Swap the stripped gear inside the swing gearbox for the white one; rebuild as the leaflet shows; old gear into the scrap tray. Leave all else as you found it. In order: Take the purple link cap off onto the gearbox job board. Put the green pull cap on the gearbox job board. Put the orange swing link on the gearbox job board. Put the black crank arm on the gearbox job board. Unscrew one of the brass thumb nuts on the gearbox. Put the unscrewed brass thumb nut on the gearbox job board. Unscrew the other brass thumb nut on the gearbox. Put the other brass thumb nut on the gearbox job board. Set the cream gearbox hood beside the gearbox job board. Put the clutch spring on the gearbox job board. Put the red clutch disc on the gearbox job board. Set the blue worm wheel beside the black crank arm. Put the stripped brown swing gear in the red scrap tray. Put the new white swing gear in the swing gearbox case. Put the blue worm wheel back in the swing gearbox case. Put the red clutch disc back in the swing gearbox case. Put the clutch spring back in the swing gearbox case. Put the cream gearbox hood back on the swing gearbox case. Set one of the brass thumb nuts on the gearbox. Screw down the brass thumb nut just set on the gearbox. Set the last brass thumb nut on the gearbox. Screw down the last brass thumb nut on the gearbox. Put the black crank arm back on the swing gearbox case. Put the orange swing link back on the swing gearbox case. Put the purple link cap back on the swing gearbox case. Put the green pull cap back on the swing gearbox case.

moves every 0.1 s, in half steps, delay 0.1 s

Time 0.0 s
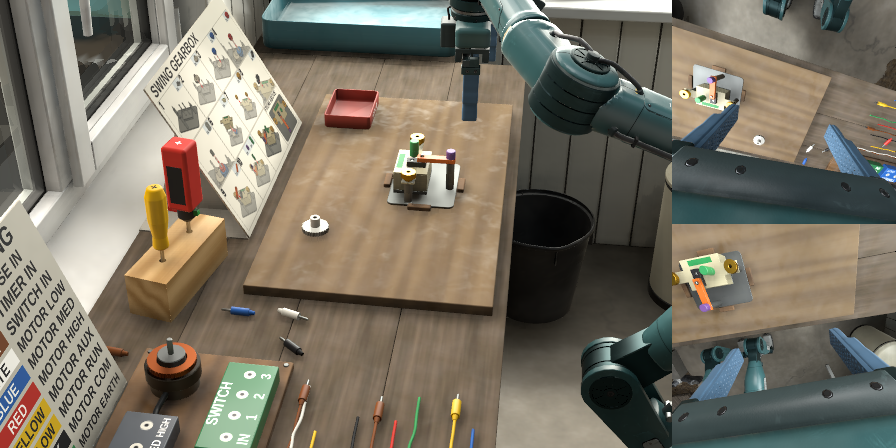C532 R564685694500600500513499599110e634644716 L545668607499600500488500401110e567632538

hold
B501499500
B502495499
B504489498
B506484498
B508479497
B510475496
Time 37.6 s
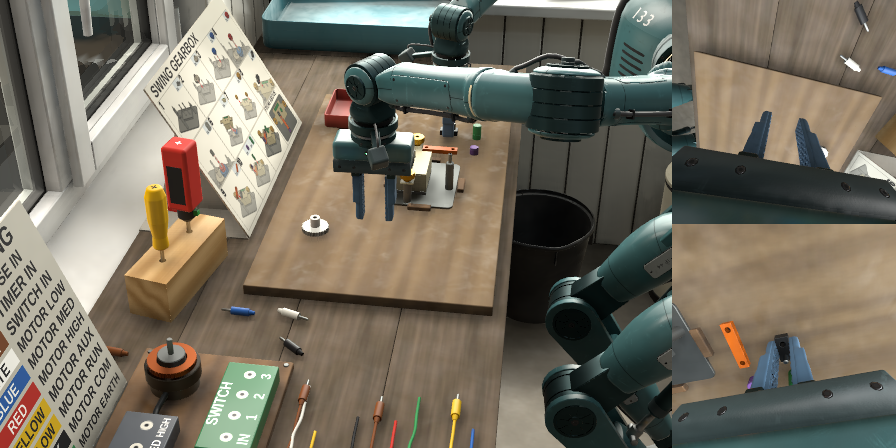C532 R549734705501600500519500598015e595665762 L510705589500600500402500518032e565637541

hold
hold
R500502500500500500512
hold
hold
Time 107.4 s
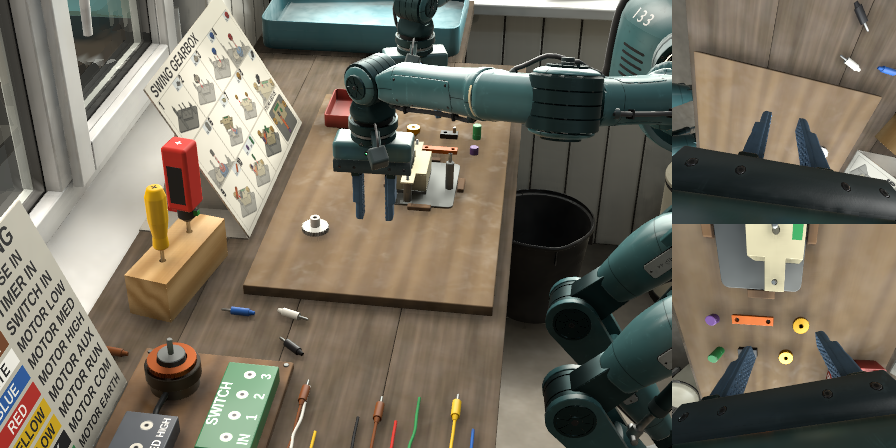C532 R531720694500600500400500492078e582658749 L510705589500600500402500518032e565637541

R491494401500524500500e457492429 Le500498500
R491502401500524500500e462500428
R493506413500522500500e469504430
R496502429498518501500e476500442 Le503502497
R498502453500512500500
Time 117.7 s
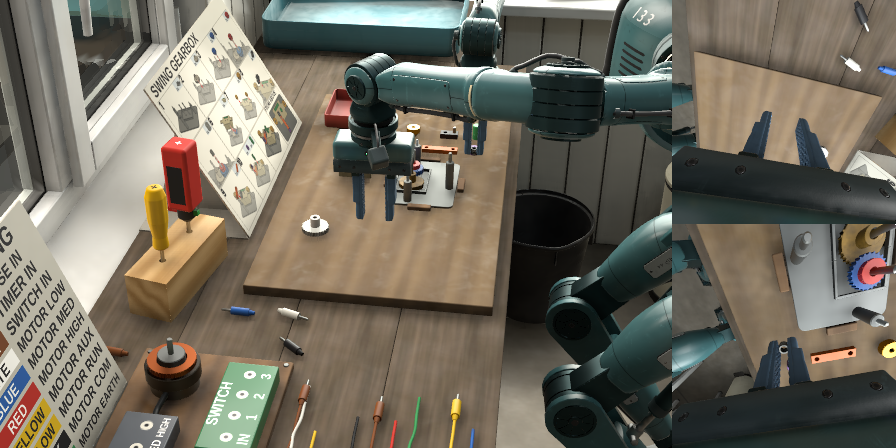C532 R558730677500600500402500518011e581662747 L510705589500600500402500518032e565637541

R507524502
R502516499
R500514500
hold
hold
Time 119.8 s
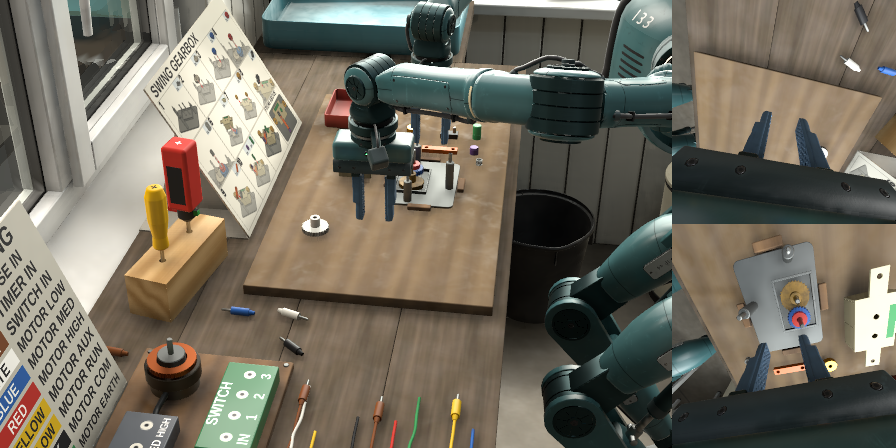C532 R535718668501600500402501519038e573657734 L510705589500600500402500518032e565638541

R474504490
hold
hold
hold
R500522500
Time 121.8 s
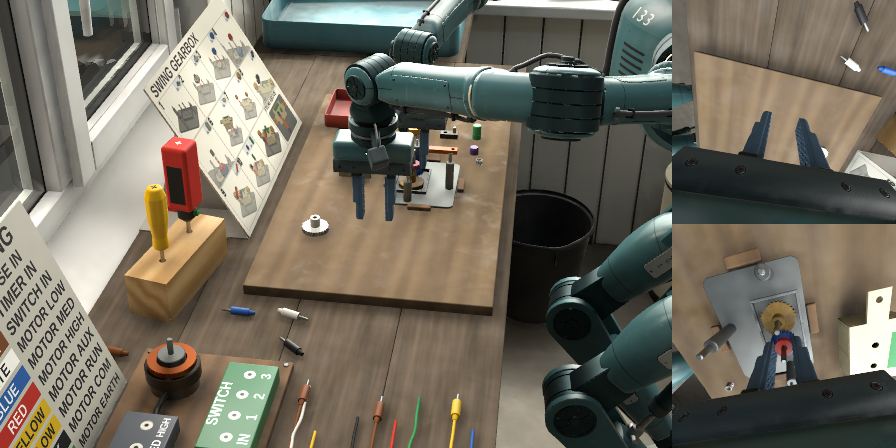C532 R530729667500600500402500519021e571663729 L510705589500600500402500518032e565637541

R500448500e500468503 Le500502500
R500450500
R500468500
R500488500
hold
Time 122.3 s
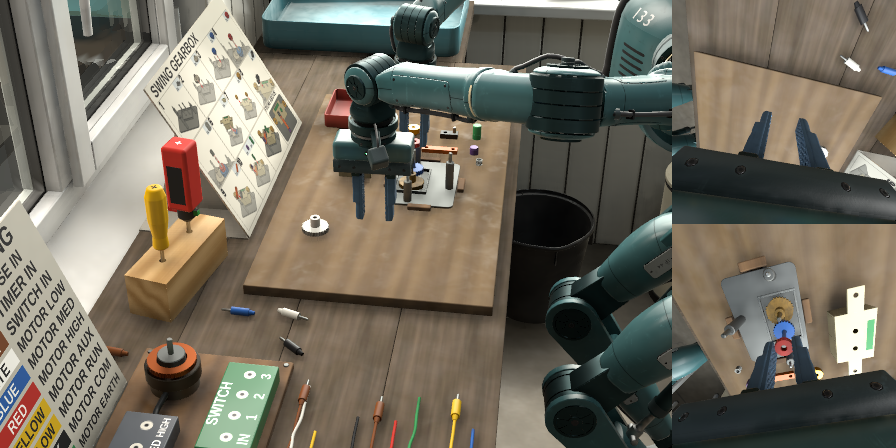C532 R530718666500600500402500519021e571657729 L510705589500600500402500518032e565637541

hold
R504498530
R508496563
R511502592
R512510604500500500500e545498577
R515518609 Le500498500
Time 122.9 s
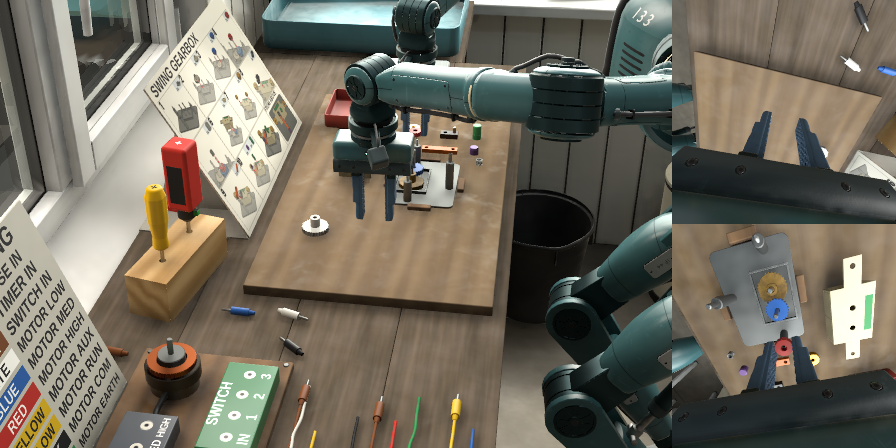C532 R531717675500600500402500519021e575658738 L510705589500600500402500518032e565637541

R513522611
R513526608
R513532608
R513528601
R511526589
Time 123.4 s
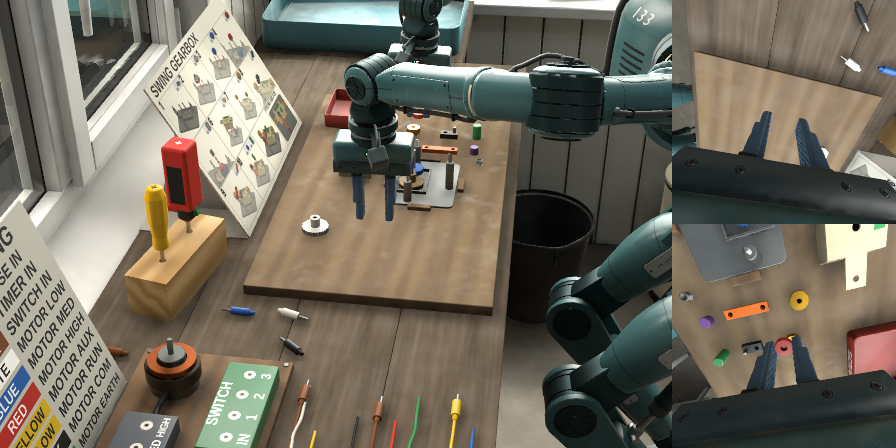C532 R534723704500600500402500519021e590659757 L510705589500600500402500518032e565637541

R507532569
R505540547
R502536524
R501524507
R498516501
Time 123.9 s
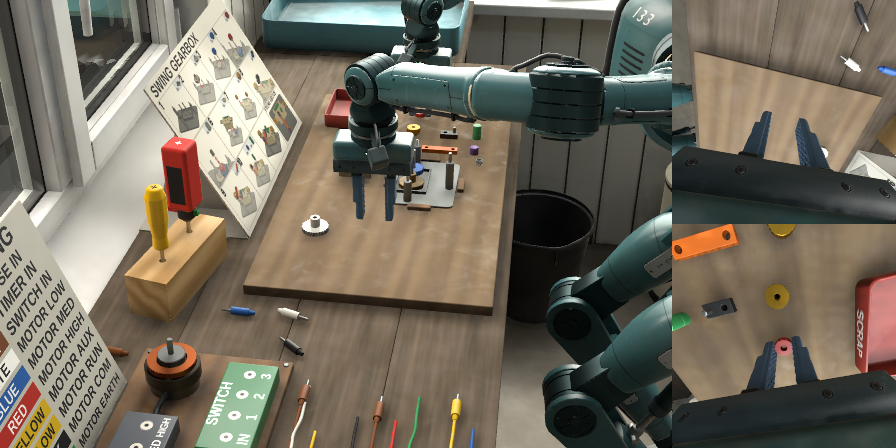C532 R537733723501600500402500519021e598663764 L510705589500600500402500518032e565637541

R500512500
R500508500
hold
hold
R500504500498500501512
hold
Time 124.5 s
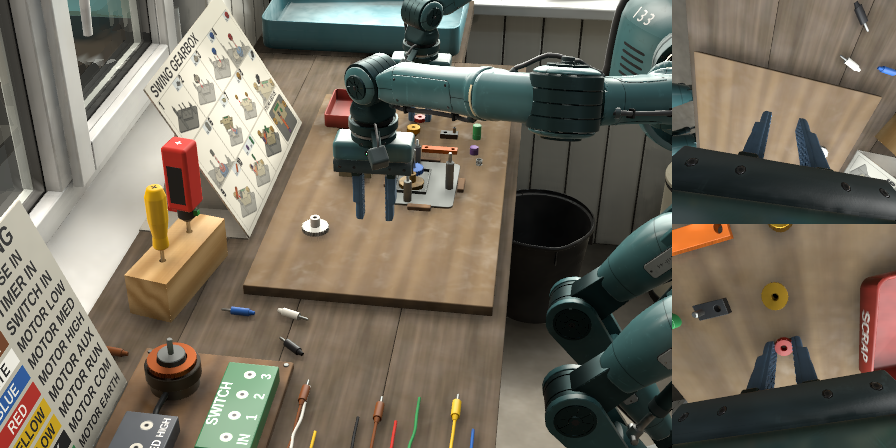C532 R537735723500600500402500519021e598664764 L510705589500600500402500518032e565637541

hold
R502500499
R502494499
R502482499
R498466494500502500513
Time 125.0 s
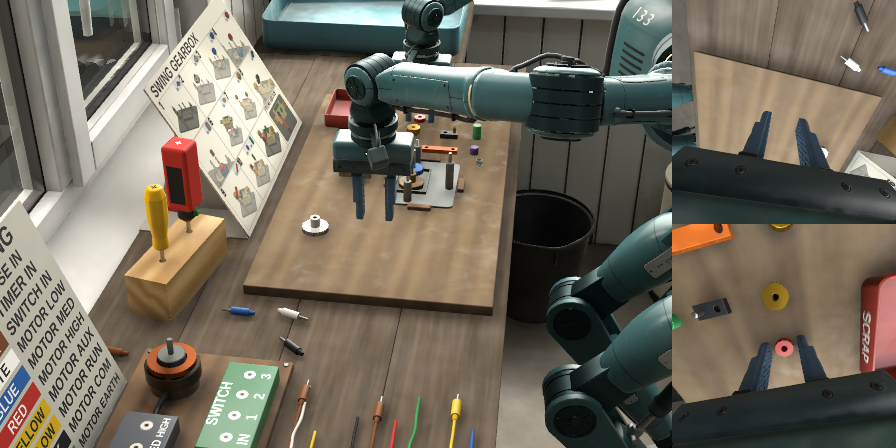C532 R537735723500600500402500519033e598664764 L510705589500600500402500518032e565637541

R499456486
R497458468
R494468451e471482480
R490476431e459486469
R490478415e454488460
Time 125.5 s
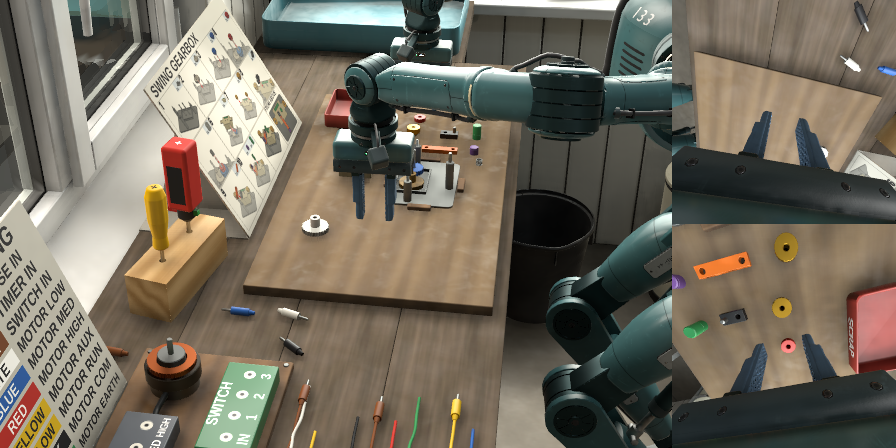C532 R536726717500600500402500520046e595661762 L510705589500600500402500518032e565637541

R490478405e447490451
R488476404e446490443
R488478404e448488439
R490484402
R489486401500500500500
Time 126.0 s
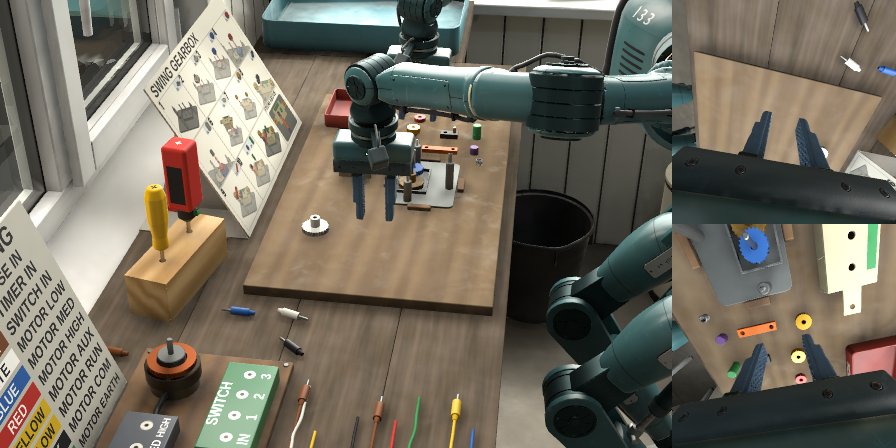C532 R533720693500600500402500520046e582658749 L510705589500600500402500518032e565637541

R487492402
R489500414
R490504431
R494504455
R498502478
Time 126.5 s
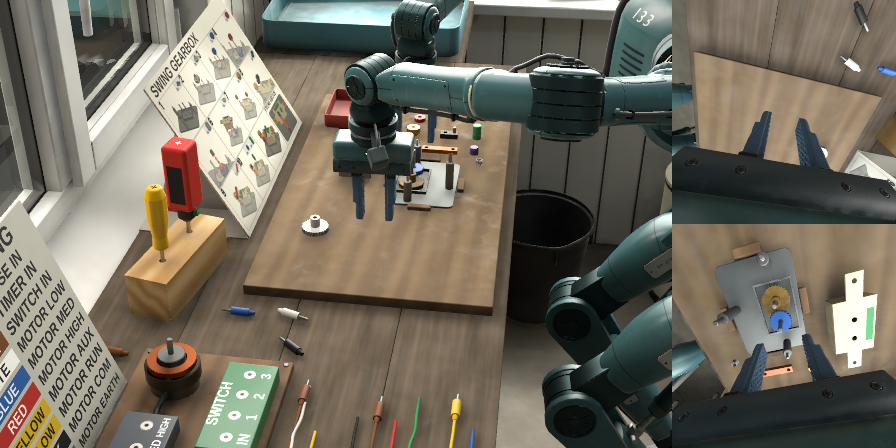C532 R530718669500600500402500520046e572658731 L510705589500600500402500518032e565637541

hold
hold
hold
R500526503
R500552503e500520500
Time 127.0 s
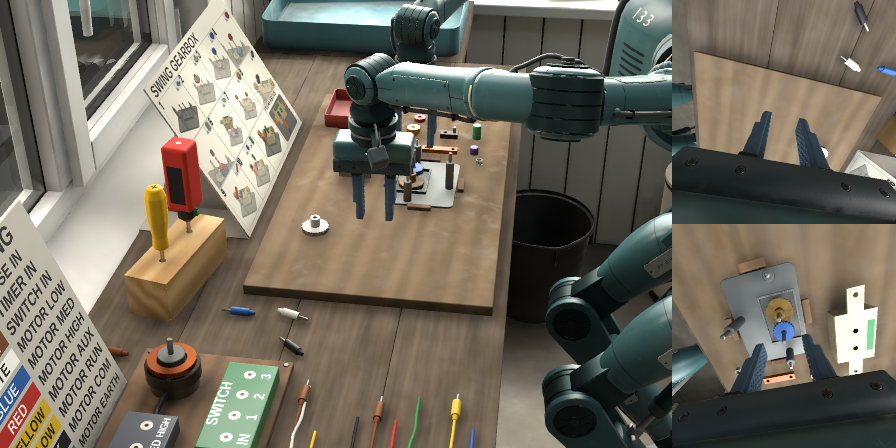C532 R529719666500600500402500520046e571658729 L510705589500600500402500518032e565637541

R498560501e498524494
R499550498e499522496
R502534499
R501520502
R500506500
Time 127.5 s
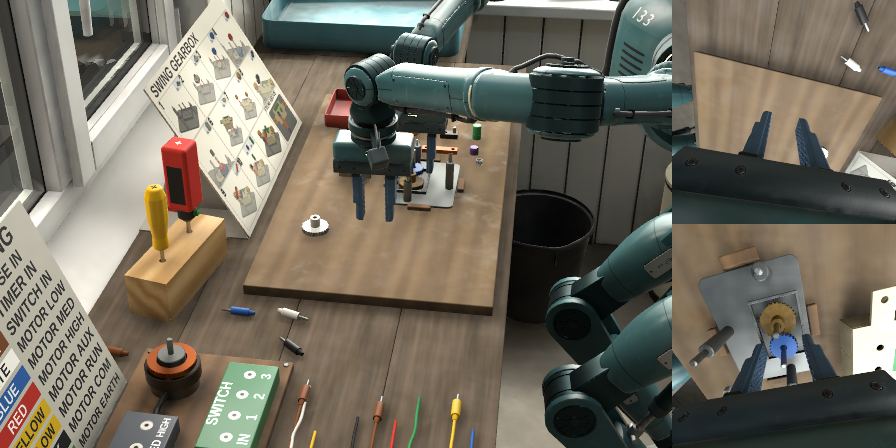C532 R530731667500600500402500520046e571664728 L510705589500600500402500518032e565637541

hold
hold
R500500500500500500460
R500500500500500500460
R500500500500500500460
R500500500500500500466
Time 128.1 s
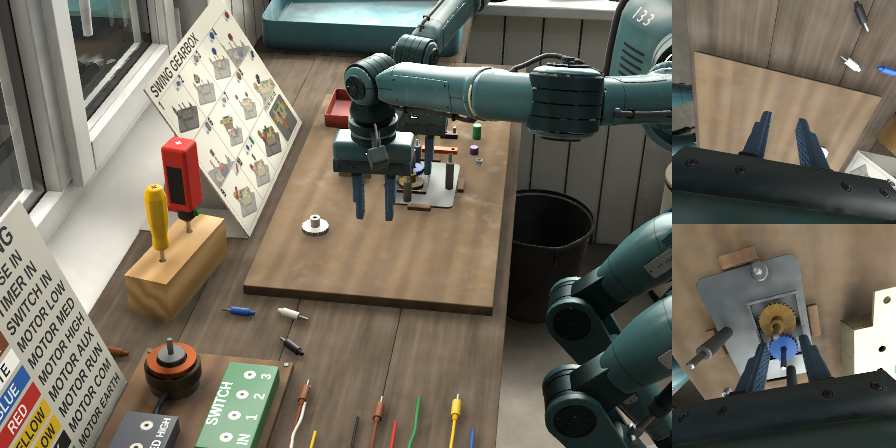C532 R529732667500600500402500520034e571664728 L510705589500600500402500518032e565637541

hold
hold
R500490500
R500474500
R500458500
R500448500
